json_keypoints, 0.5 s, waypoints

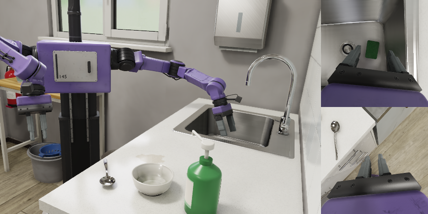R 638 -93 1018, 44 12 -89, 23 -97 -1, 23. L 451 673 917, 36 23 -90, 54 -84 0, 76. Camera 1435 58 1348, -92 27 -29, 26 96 5
{"right": {"points": [585.2, -107.4, 1124.8, 633.5, -72.4, 1018.4, 643.3, -114.5, 1017.8]}, "left": {"points": [408.1, 644.8, 1025.9, 477.1, 632.4, 917.3, 425.3, 713.2, 917.5]}}

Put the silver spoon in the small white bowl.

{"right": {"points": [584.8, -107.0, 1125.0, 633.2, -72.1, 1018.7, 643.1, -114.2, 1018.1]}, "left": {"points": [435.3, 561.6, 1104.7, 508.9, 545.9, 999.7, 463.4, 630.3, 999.0]}}
